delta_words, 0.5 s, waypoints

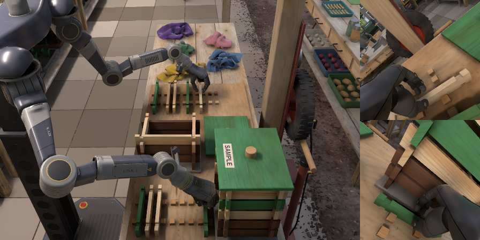R 52 952 722, 5 100 -1, 100 -5 -3, 15, tips 15 32 125, 23 62 125, 6 62 126, -10 40 66, -21 39 60. L 67 948 1397, 4 100 -1, -100 5 3, 15, tips 15 -32 125, 23 -62 126, 7 -62 126, -10 -40 66, -21 -39 60. Base. Camera 1025, -2 63 78, 100 3 0

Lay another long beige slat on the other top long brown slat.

R right 0 close 1t500500500i500500500m500500500r500500500l500500499 L right 1 down 2 away 5 tipaway 0 open 1t500501500i500500500m500500500r500500500l500500500 B500500500
